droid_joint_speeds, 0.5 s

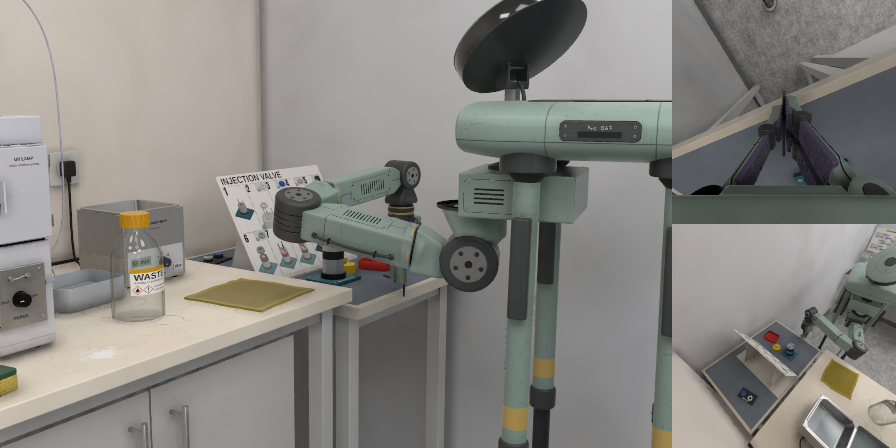R joints -11 100 76 121 74 97 105, 474 -308 38, 0 0 -100, 61 79 0, 3. Torso joints 593. Base. Camera -141 1464 477, 40 -90 -16, -91 -40 0

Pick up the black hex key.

[0.11, 0.04, 0.00, -0.32, 0.00, 0.08, 0.20, 1.00, 0.000, 0.000, 0.000, 0.000]
